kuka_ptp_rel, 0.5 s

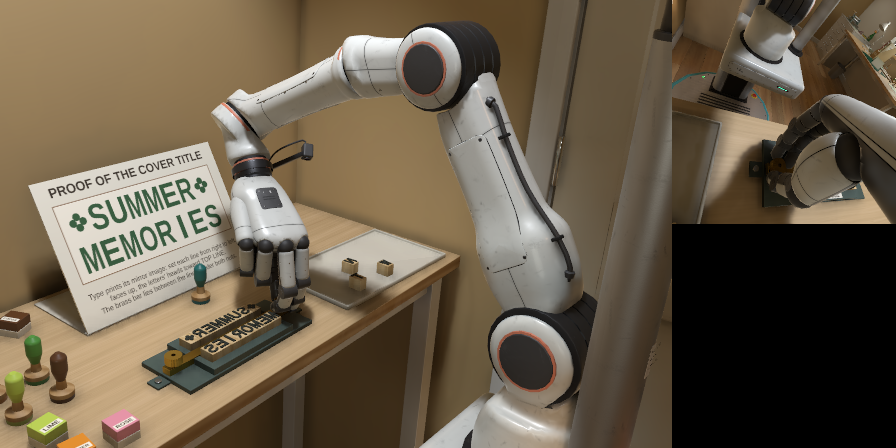R joints 2 26 91 -29 122 156, 504 16 37, 0 1 -100, -92 39 0, 16, tips 24 49 176, 34 87 178, 9 84 177, -15 61 80, -31 60 72. Torso joints 372. Base. Camera -210 731 571, 60 -71 -37, -75 -66 5

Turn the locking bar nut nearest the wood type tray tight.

PTP_REL {A1 -11.91, A2 -3.52, A3 3.87, A4 -23.28, A5 -0.74, A6 -34.95}
GRIP(22.0)
SET_thumb({thumb_x -1.8, thumb_y -10.9, thumb_z 2.3})
SET_index({index_x 1.3, index_y 9.9, index_z 1.9})
SET_middle({middle_x -0.3, middle_y 4.3, middle_z 0.8})
